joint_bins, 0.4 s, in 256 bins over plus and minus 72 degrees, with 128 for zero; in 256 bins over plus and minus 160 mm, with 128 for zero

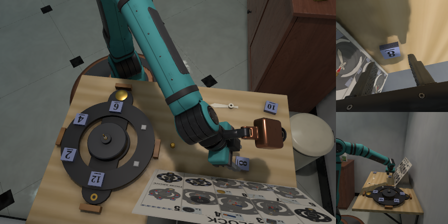R joints 84 3 110 37 48 -71, 227 -673 55, 48 -33 -81, 56 83 0, 58. Base. Camera -25 -801 741, 16 44 -88, 92 -40 -3

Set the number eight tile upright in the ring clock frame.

126 132 129 130 123 126 135 128 128 128
